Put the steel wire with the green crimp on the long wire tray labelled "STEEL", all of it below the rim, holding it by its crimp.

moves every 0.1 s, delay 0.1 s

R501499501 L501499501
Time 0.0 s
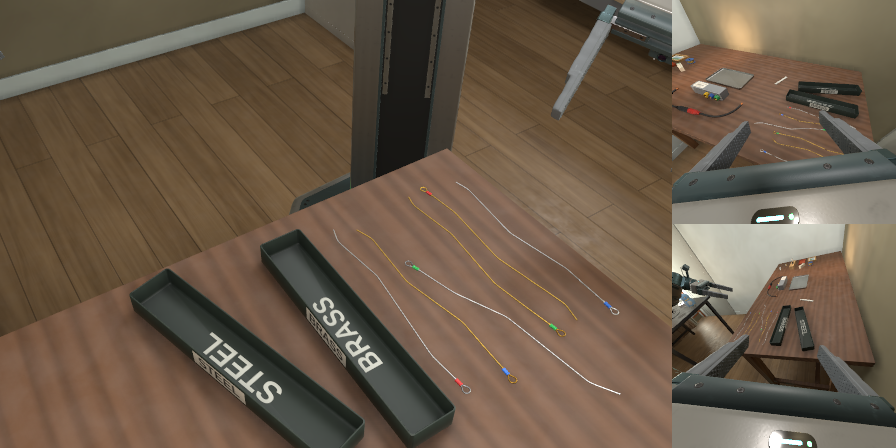C543 R422588429569552450429536439128e372584542 L578610401448553433416486553128e686601480

R507502500500500501500
R516506498500499502496
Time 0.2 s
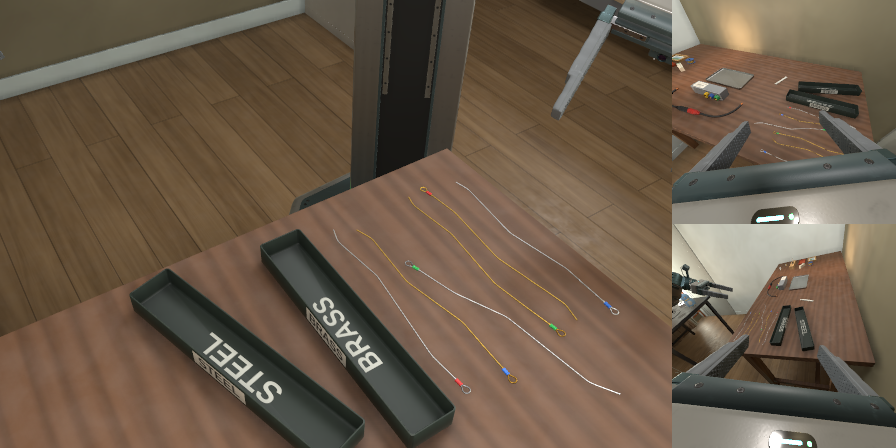C543 R422588429569552450429536439128e372584542 L578610401448553433416486553128e686601480

R531513494499499504500
R544518491499498505487
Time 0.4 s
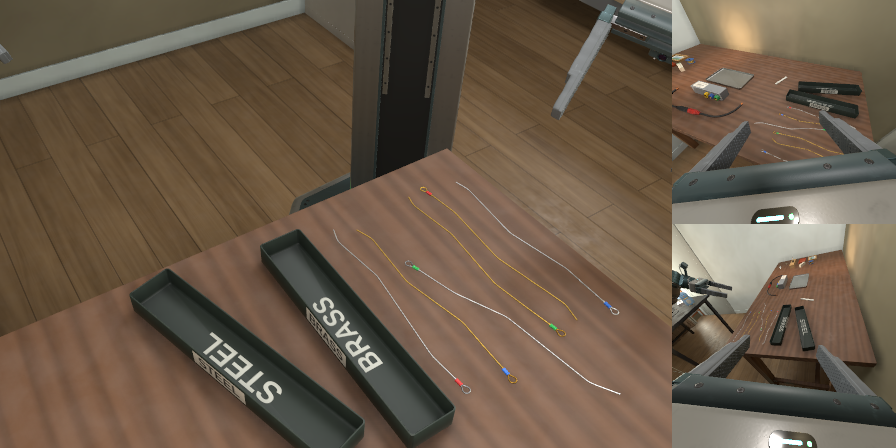C543 R426590428569553450429534439124e372585540 L578610401448553433416486553128e686601480

R554523489499498506500
R559525488499497507486
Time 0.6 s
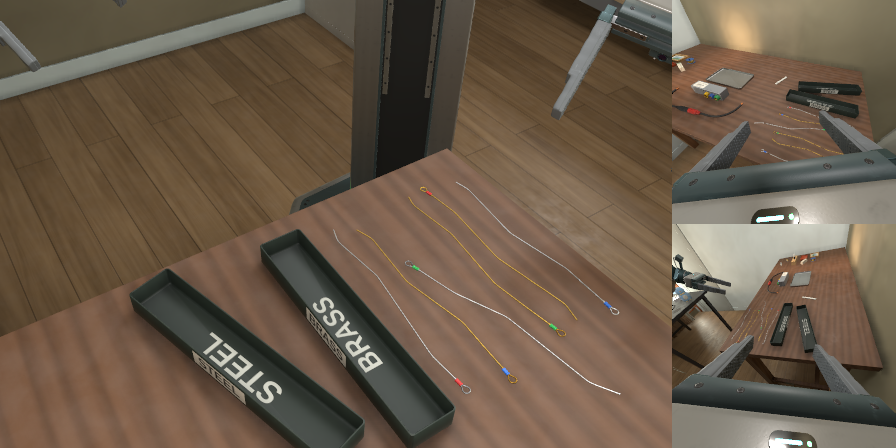C543 R435594426567555451429532438111e373589536 L578610401448553433416486553128e686601480

R560526487499497507500
R561526487499498507487
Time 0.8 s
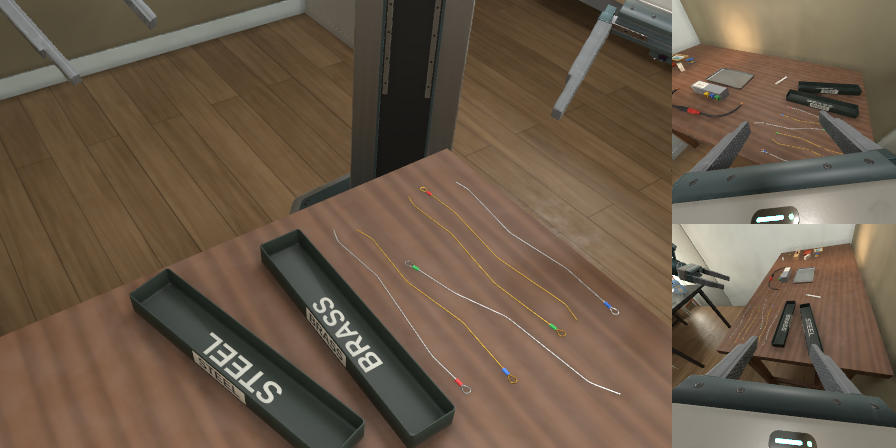C543 R445599424566558452428529436097e375593530 L578610401448553433416486553128e686601480

R561526487499498507500
R561526487499498507486
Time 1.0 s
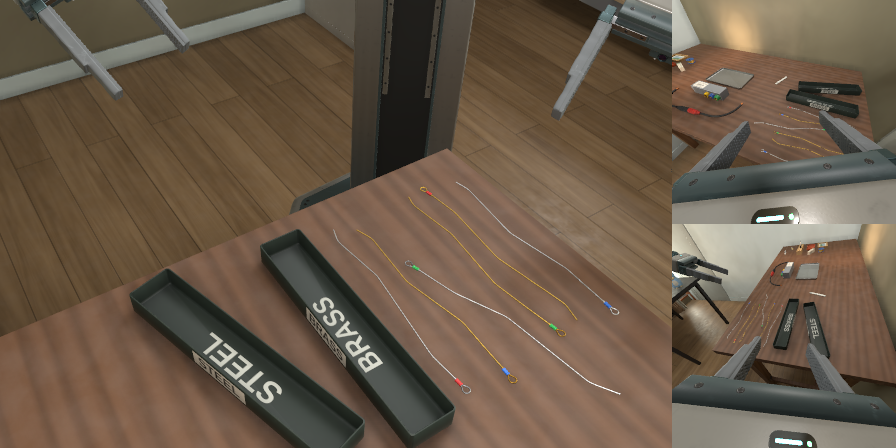C543 R455604421564560452428525435084e377597523 L578610401448553433416486553128e686601480

R561526487499497507500 L500499501
R560526487498497507487
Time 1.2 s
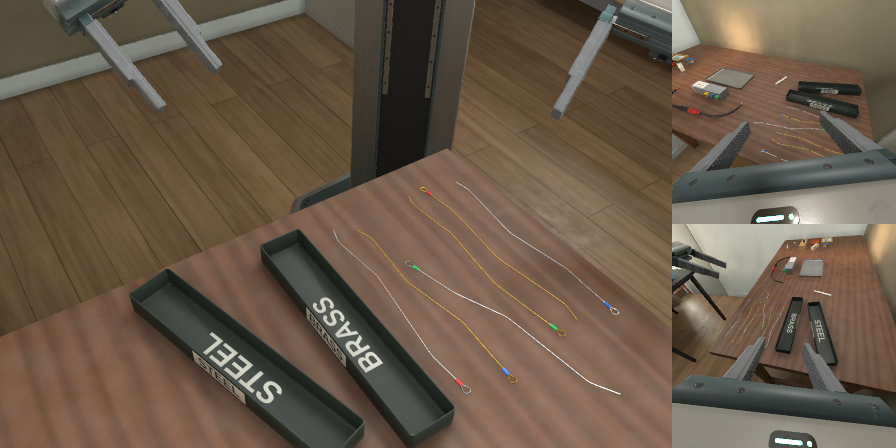C543 R465608419562563453428522434070e381602514 L578610401448553433416486553128e686601480

R560526487498497507500
R560526488499498507487
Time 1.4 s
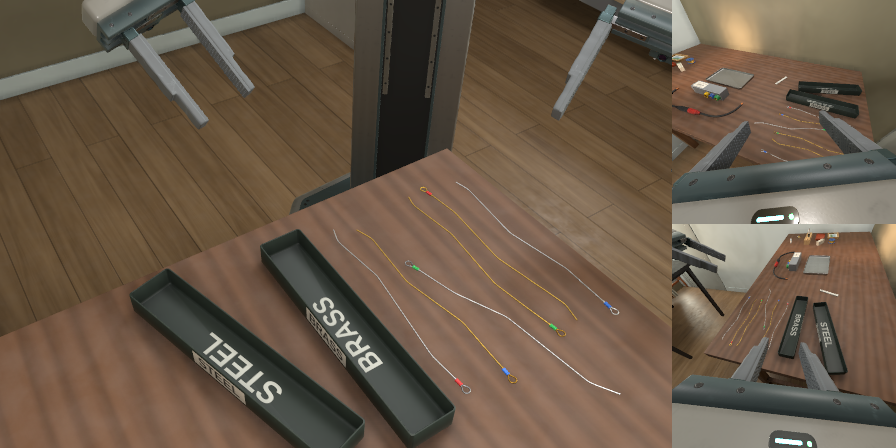C543 R476613416560565454428518433057e386606506 L578610401448553433416486553128e686601480

R560526488499498507500
R561526488499498508486
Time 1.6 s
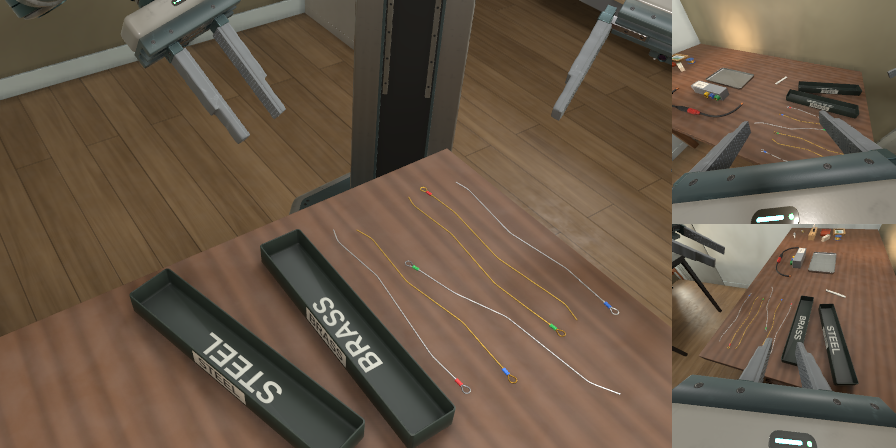C543 R486618414558567454429515432044e392610497 L578610401448553433416486553128e686601480

R560527487499497508500
R559528487499497507490
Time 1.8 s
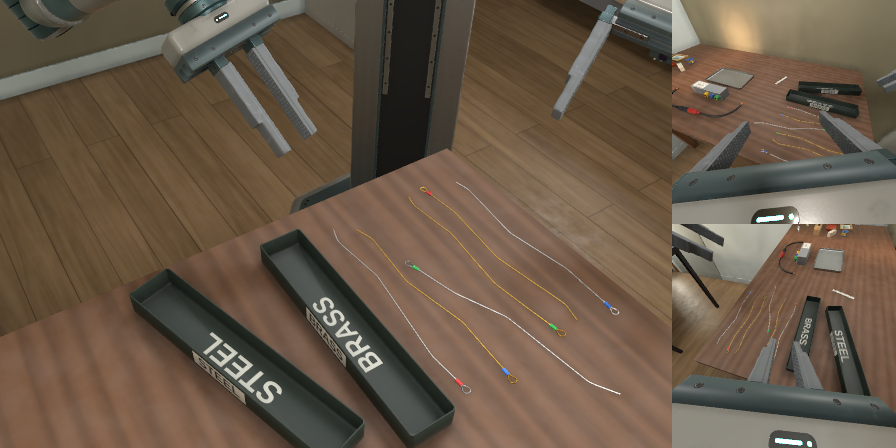C543 R496622412556570455429512430030e399614489 L578610401448553433416486553128e686601480

R558530487499498507500
R556532487499498507500
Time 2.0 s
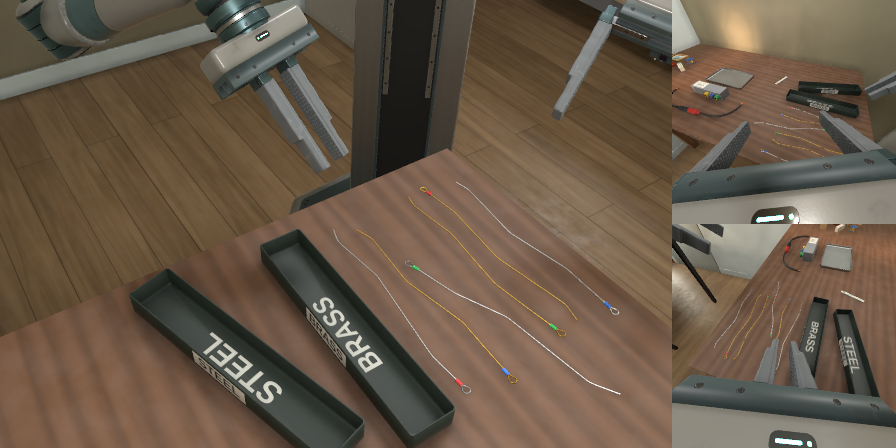C543 R506627409554572456430508429020e407617482 L578610401448553433416486553128e686601480

R553537488499498507500
R550541487499497507500
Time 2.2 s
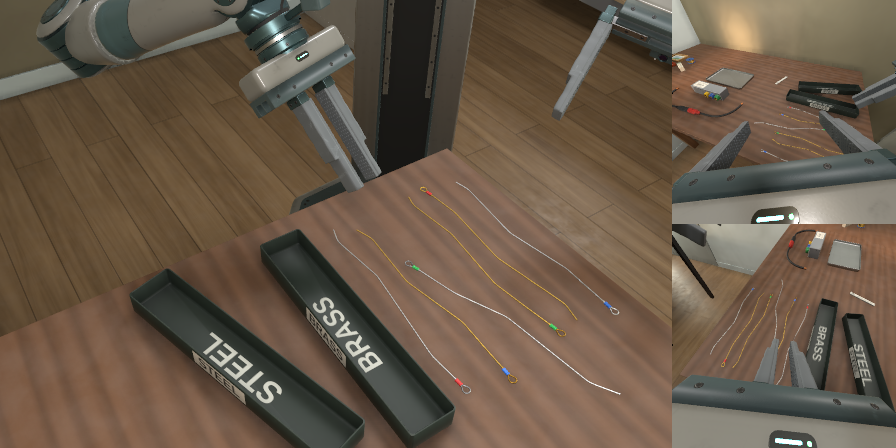C543 R515634407551574456430505428020e415620476 L578610401448553433416486553128e686601480

R542544488499498506500
R533544490499498505500
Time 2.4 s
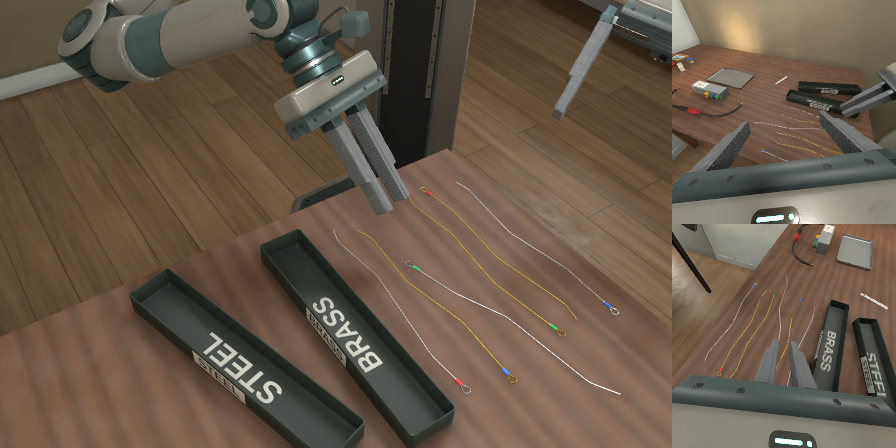C543 R523641404549576457432502427020e423624472 L578610401448553433416486553128e686601480

R521539492
R512531495499500501500
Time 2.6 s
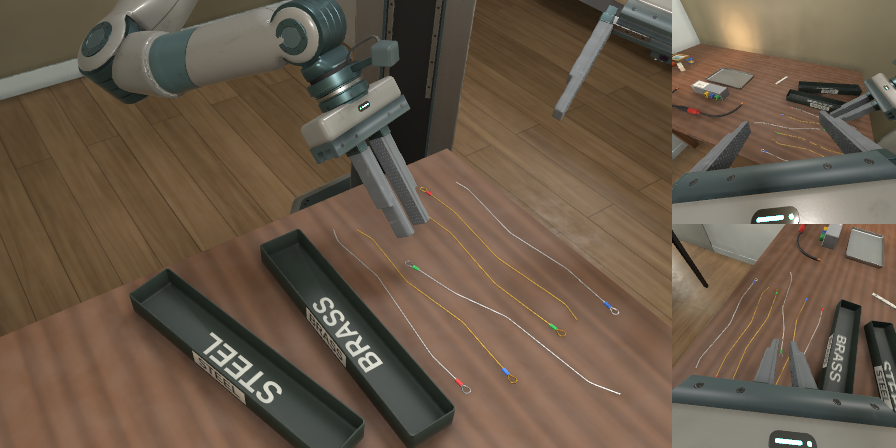C543 R528648403547577457432501427020e428627472 L578610401448553433416486553128e686601480

R505520497
hold
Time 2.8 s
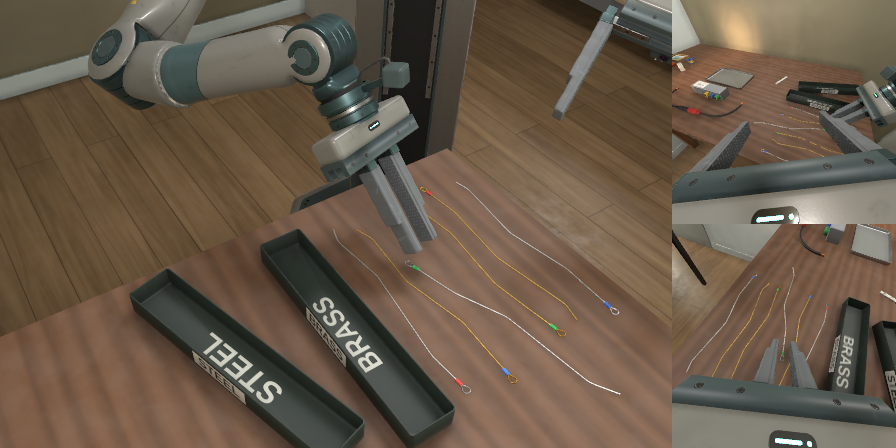C543 R529653402547577457432500427020e429629472 L578610401448553433416486553128e686601480

hold
hold
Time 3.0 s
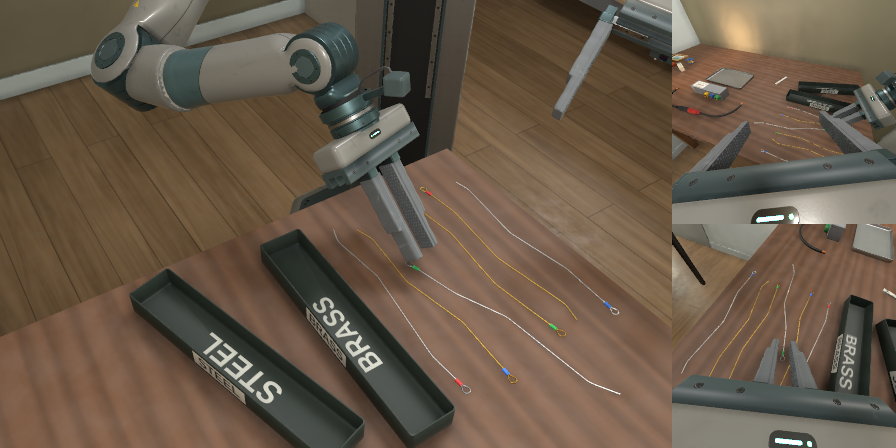C543 R529654402547577456432500427020e429630473 L578610401448553433416486553128e686601480

R500499501
hold
hold
R499498502
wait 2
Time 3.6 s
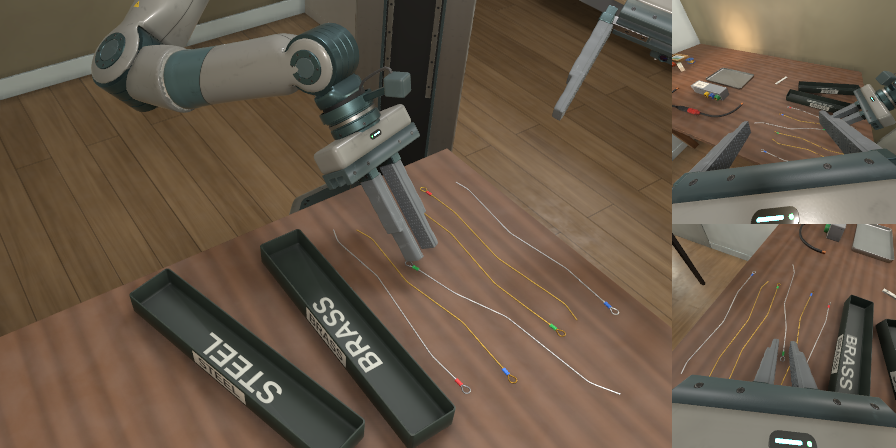C543 R530654402547577456432500427020e429630473 L578610401448553433416486553128e686601480

hold
R499499501500500500496
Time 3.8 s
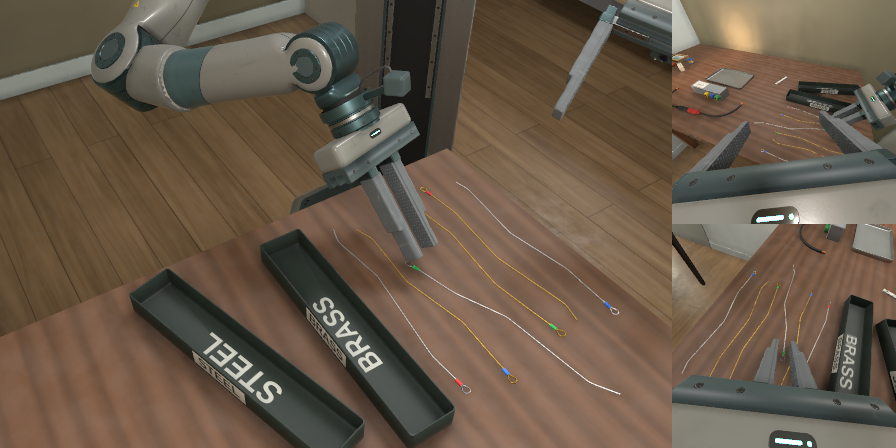C543 R530654402547577456432500427020e429630473 L578610401448553433416486553128e686601480

R499501501
R499504500
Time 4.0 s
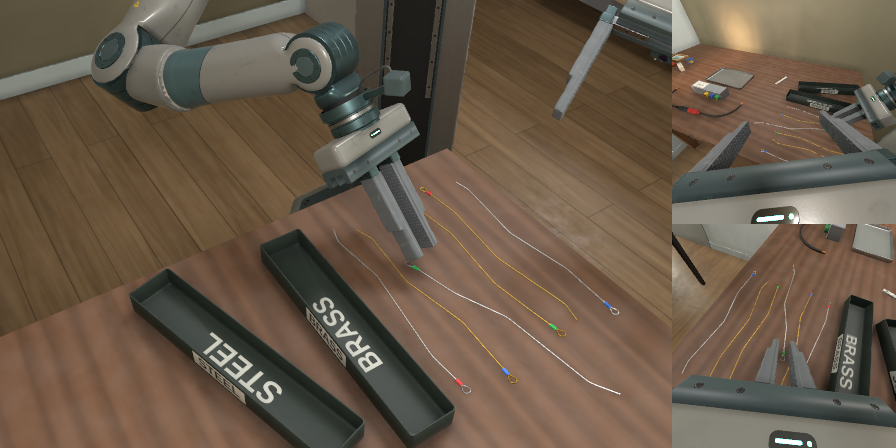C543 R529654402547577456432500427016e429630473 L578610401448553433416486553128e686601480

R500506500
R500507500
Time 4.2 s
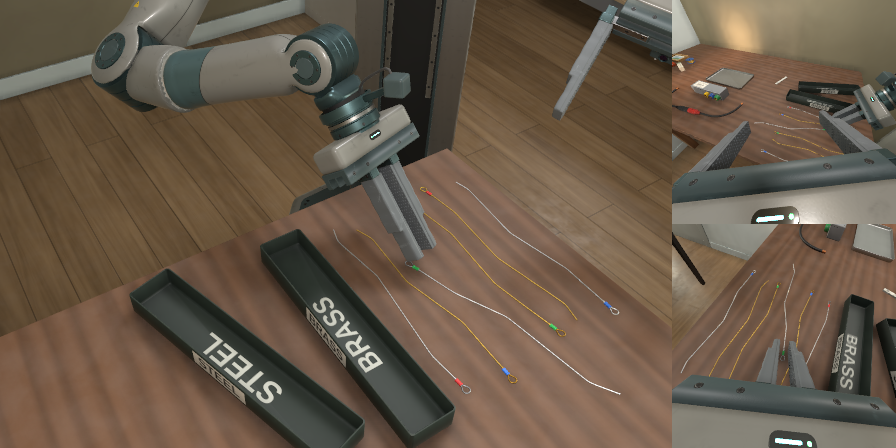C543 R529655402547577456432500427016e429630473 L578610401448553433416486553128e686601480

R500507501
R499507501500499500500
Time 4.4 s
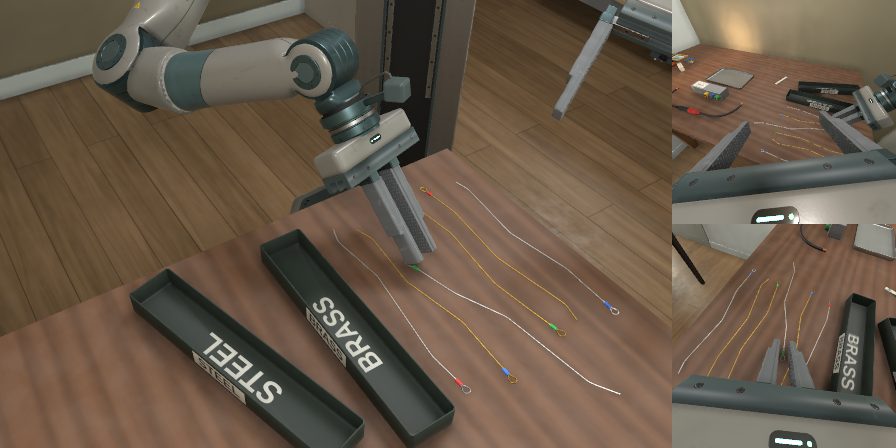C543 R530656402547577456432500427016e429631474 L578610401448553433416486553128e686601480

R499506500
R499506500
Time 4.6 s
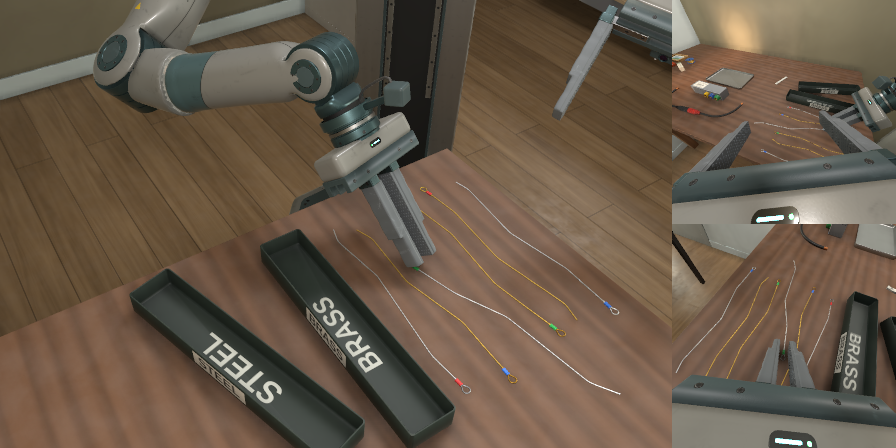C543 R530657401547577457432500426016e429631474 L578610401448553433416486553128e686601480

R500506500
R500505500
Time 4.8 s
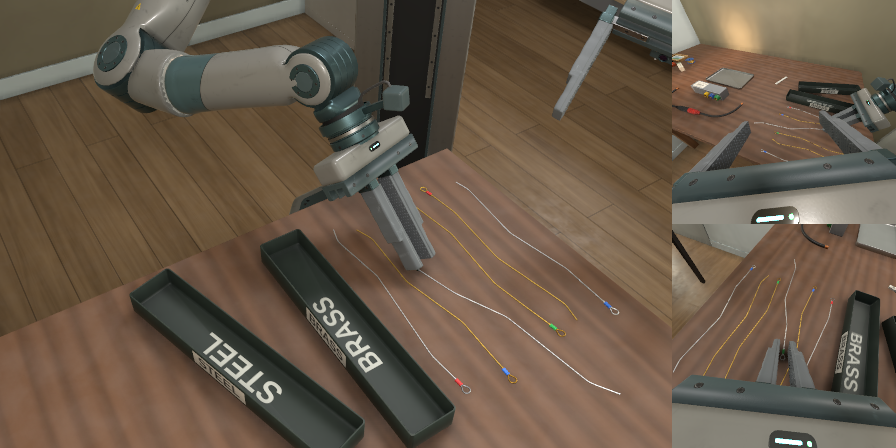C543 R530659401547577457433500426016e429632474 L578610401448553433416486553128e686601480

R500504500
R500503500
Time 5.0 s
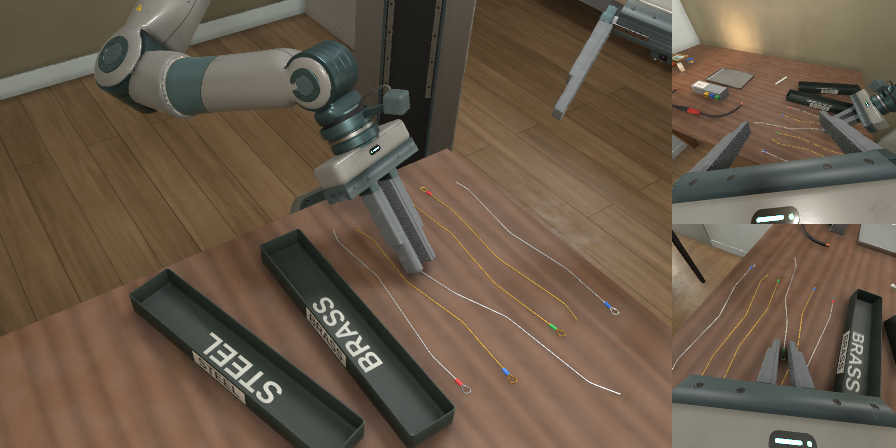C543 R530659401547577457433500426016e430632475 L578610401448553433416486553128e686601480

R500503500
R500503500
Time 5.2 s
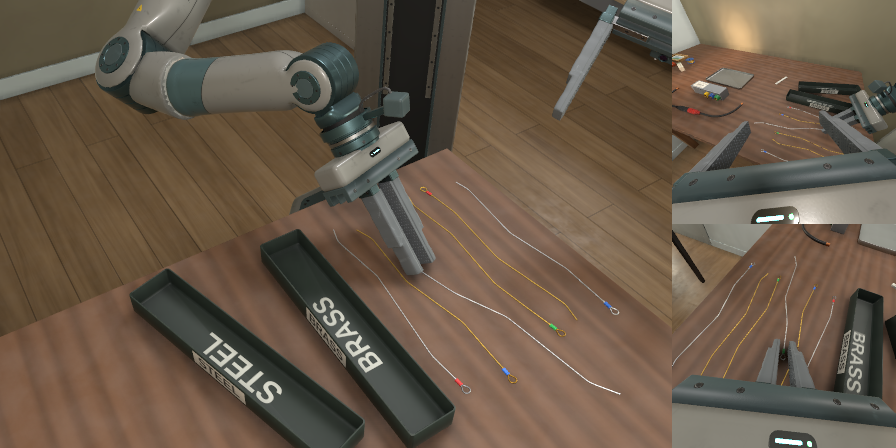C543 R530660401547577457433500426016e430632475 L578610401448553433416486553128e686601480

R500504500
R499499501
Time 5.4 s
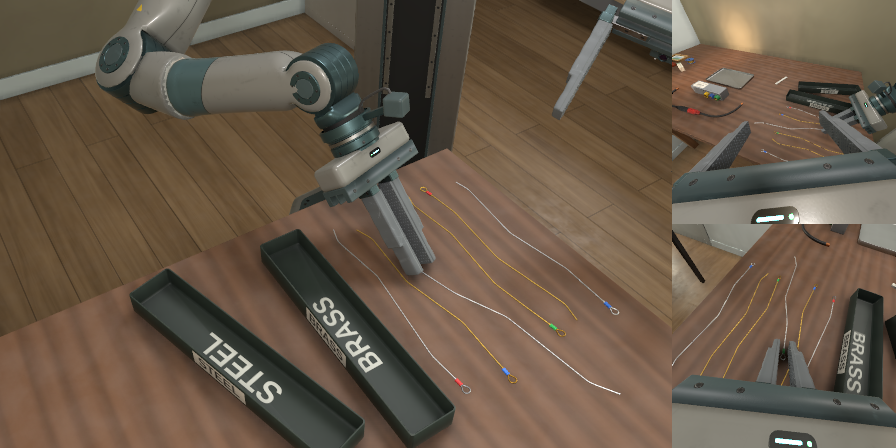C543 R530660401548577457433500426016e430632475 L578610401448553433416486553128e686601480

hold
hold
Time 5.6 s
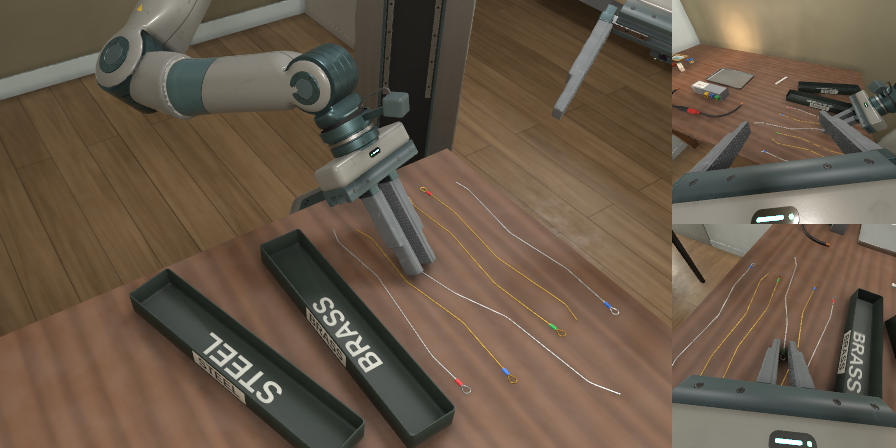C543 R530660401548577457433500426016e430632475 L578610401448553433416486553128e686601480

hold
hold
hold
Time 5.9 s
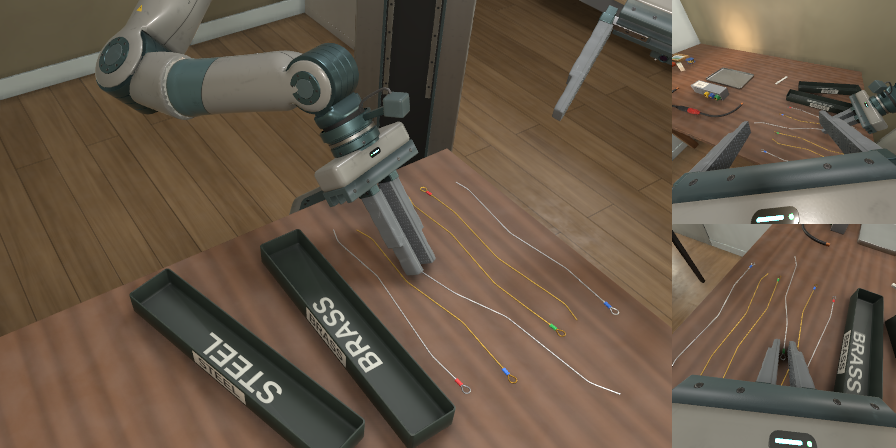C543 R530660401547577457433500426016e430632475 L578610401448553433416486553128e686601480

R500499501500500500484
hold
hold
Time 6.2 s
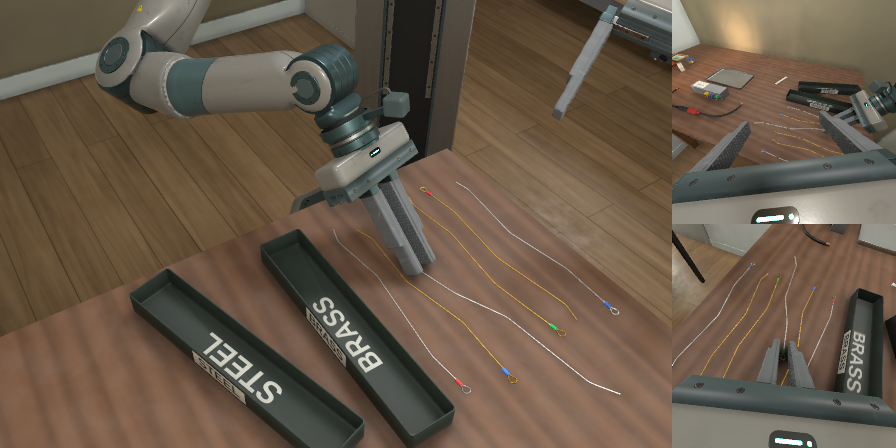C543 R530660401548577457433500426004e430632475 L578610401448553433416486553128e686601480

R499499500
hold
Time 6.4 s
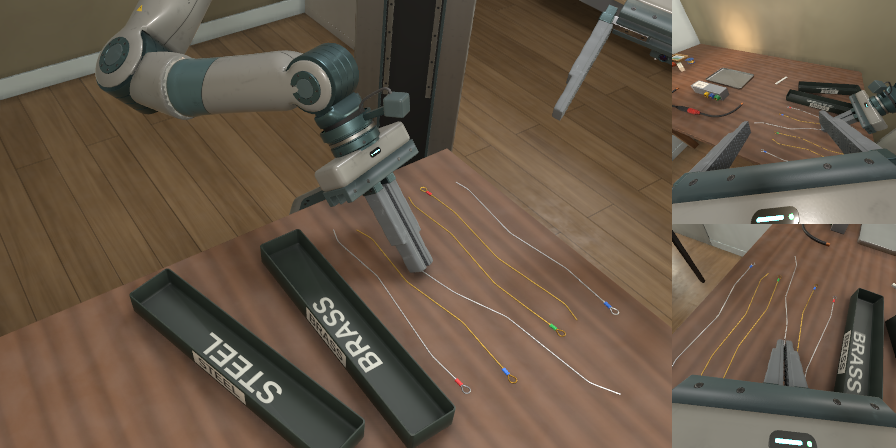C543 R530660401547577457433500426003e430632475 L578610401448553433416486553128e686601480

hold
hold
R500491501
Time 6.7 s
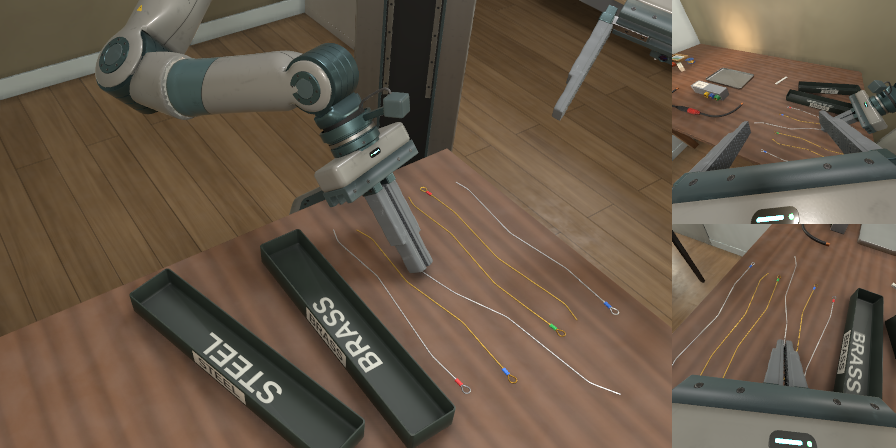C543 R530660401547577457433500426003e430632475 L578610401448553433416486553128e686601480

R500482501
R500469501
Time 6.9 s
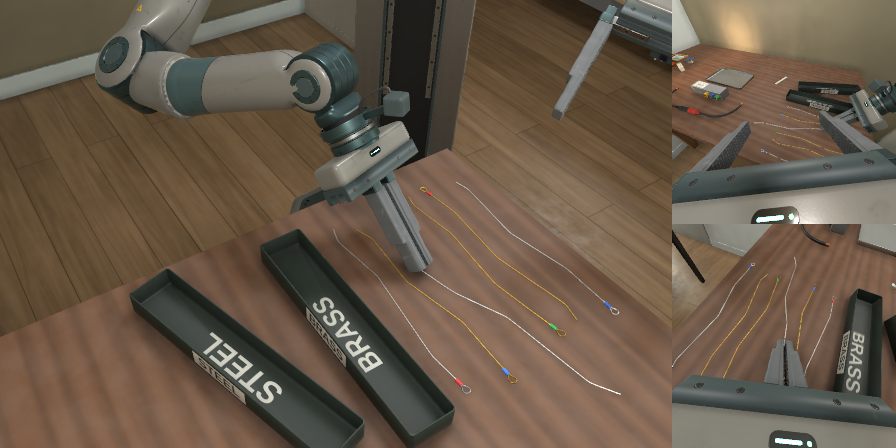C543 R530658401547577457432500426003e430631474 L578610401448553433416486553128e686601480

R499458502
R500446502
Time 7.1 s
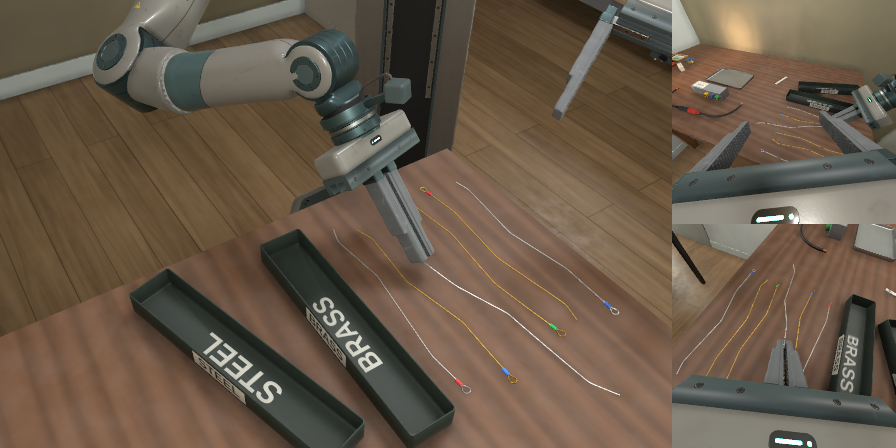C543 R530652401547577457433500426003e430629472 L578610401448553433416486553128e686601480

R499436501
R496432500
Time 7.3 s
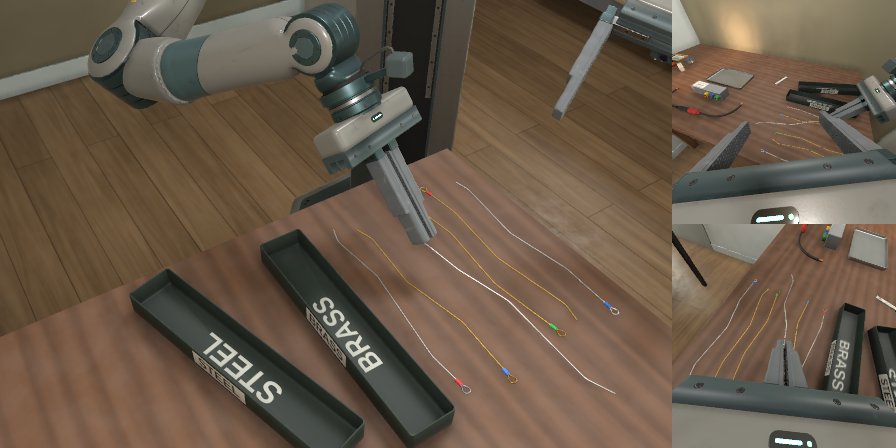C543 R530642401547577457432500426003e430624468 L578610401448553433416486553128e686601480

R490434499
R480443497
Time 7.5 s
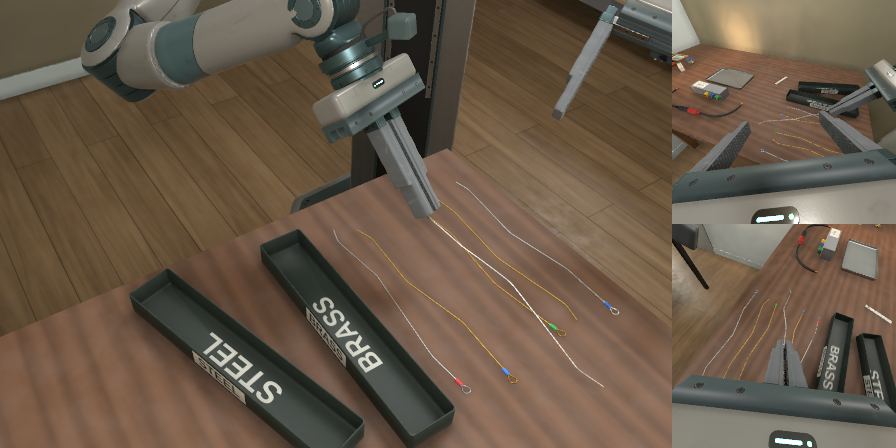C543 R529630401547577457433500426003e429617464 L578610401448553433416486553128e686601480

R469453495
R457467492
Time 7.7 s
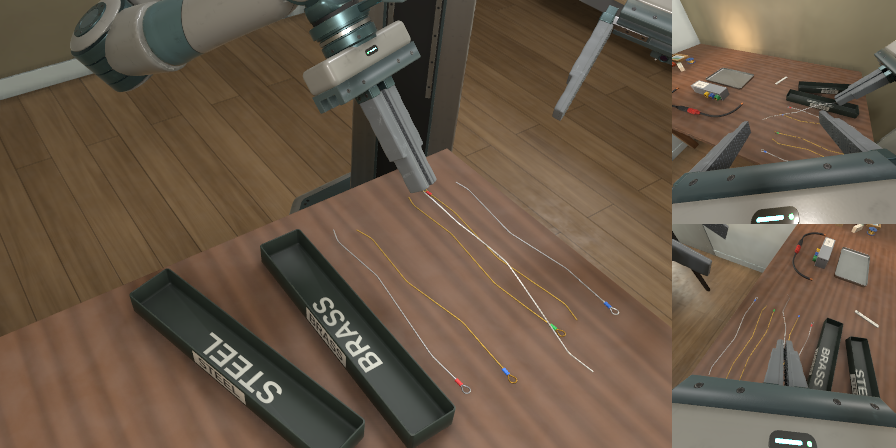C543 R526624400547577457433500426003e428614462 L578610401448553433416486553128e686601480

R447477489
R438489487
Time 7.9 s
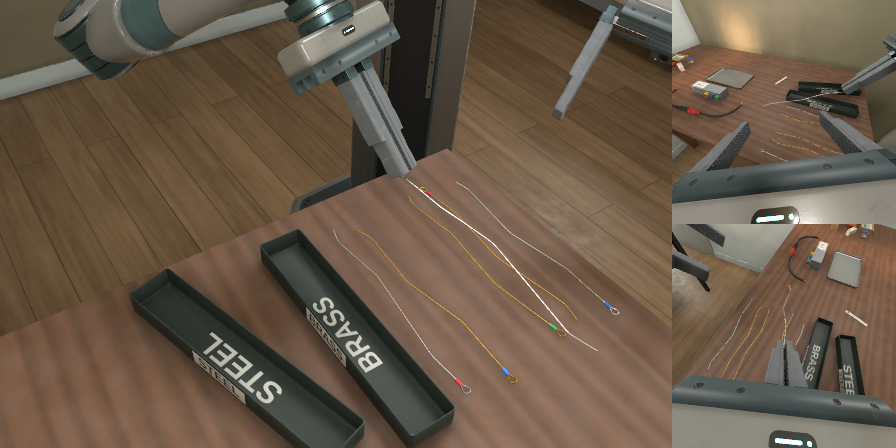C543 R516617398547577457433500426003e421609464 L578610401448553433416486553128e686601480

R433495486
R430500485
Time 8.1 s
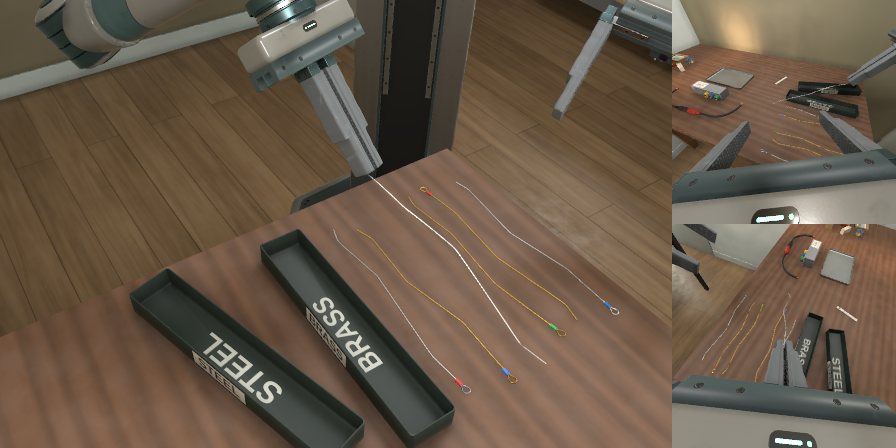C543 R505616395548577457433500426003e414607468 L578610401448553433416486553128e686601480

R429501485499499500500
R428502486
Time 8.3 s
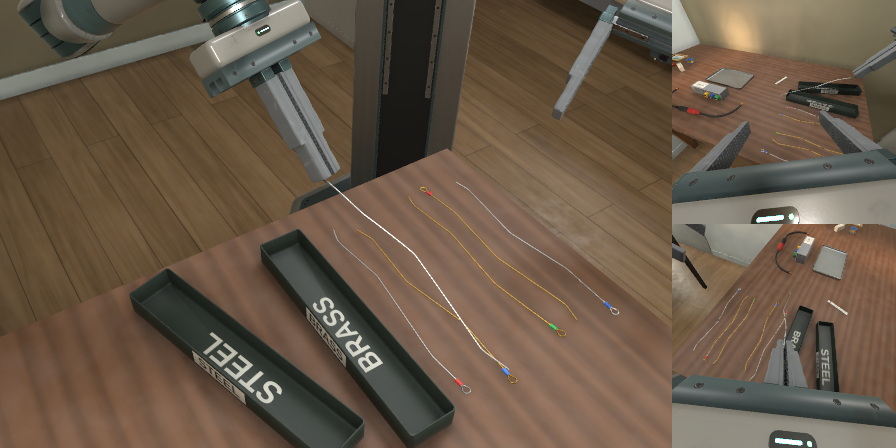C543 R494617393548577457433500426003e408606473 L578610401448553433416486553128e686601480

R428502486
R428502486
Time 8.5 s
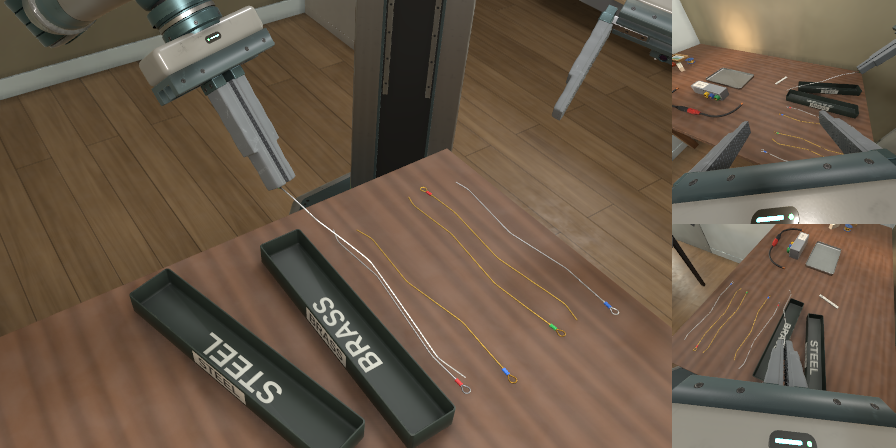C543 R481617390548576457434500425003e403605479 L578610401448553433416486553128e686601480

R430502485
R437502487
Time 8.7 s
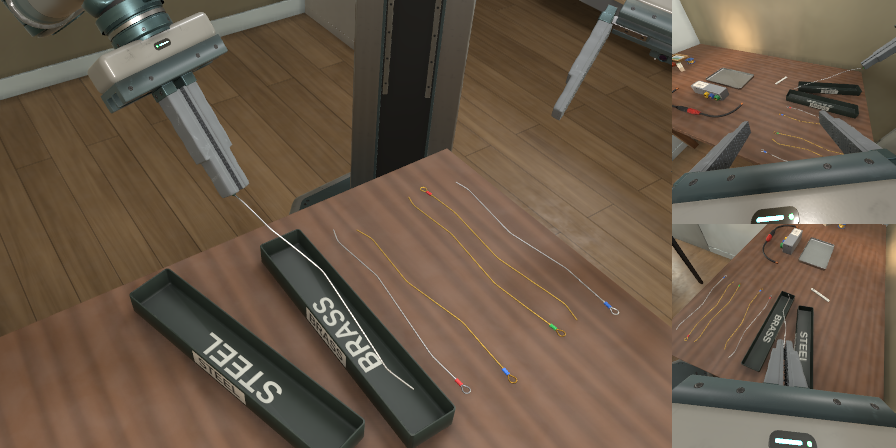C543 R469618388548576457434500425003e399603482 L578610401448553433416486553128e686601480

R446501489
R458501492
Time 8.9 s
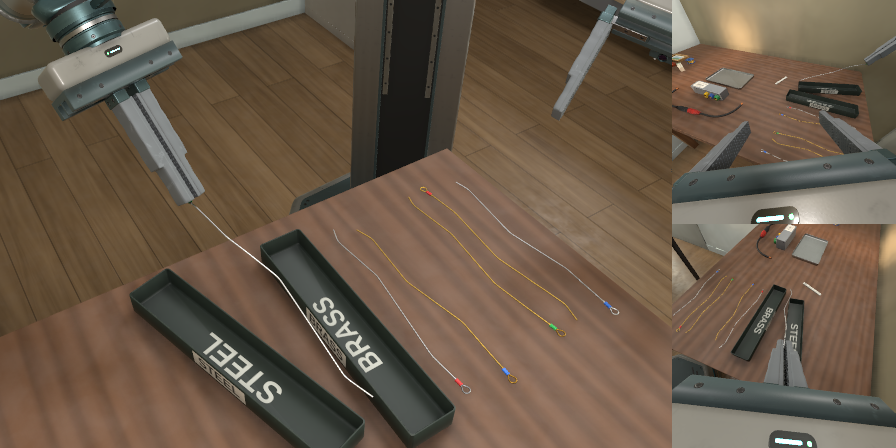C543 R460618385548576457434500425003e396602485 L578610401448553433416486553128e686601480

R468500494
R481499497
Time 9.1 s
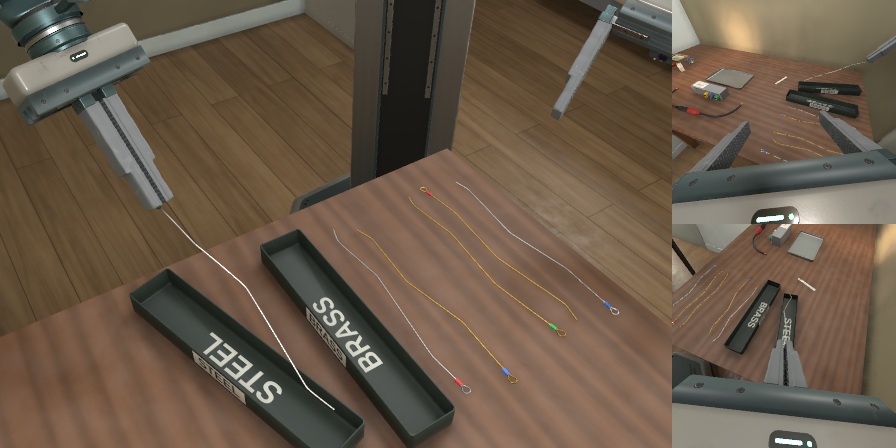C543 R454618384548576457434500425003e395601486 L578610401448553433416486553128e686601480

R491499499
hold
